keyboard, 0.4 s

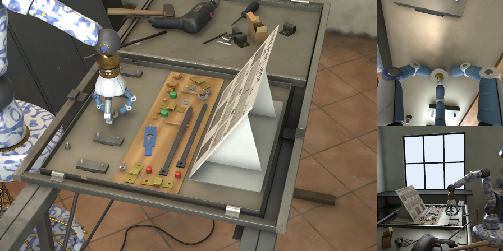R -213 1118 1513, 0 100 0, 81 0 -58, 42, tips 0 -29 133, 25 14 132, -25 15 132. Base. Camera 2024, 1 61 80, 100 -1 0

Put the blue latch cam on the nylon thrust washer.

> d1 r25 q1 x1
